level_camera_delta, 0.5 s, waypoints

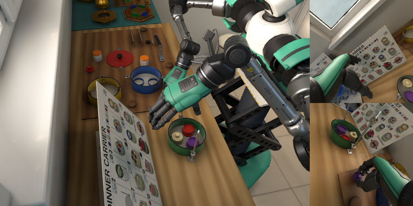R 106 771 731, 1 100 -1, -59 0 -81, 17, tips 15 30 124, 24 62 125, 6 62 125, -10 40 66, -21 39 60. L 64 487 402, 0 100 0, 98 0 19, 96, tips 15 12 123, 21 -106 124, 4 -106 125, -13 -107 122, -28 -104 102. Base. Camera 802, 2 74 67, 100 -2 0

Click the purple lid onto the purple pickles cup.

R500500500500500500489t500503500i500492500m500492500r500500499l500500500 L500500500 B500500500
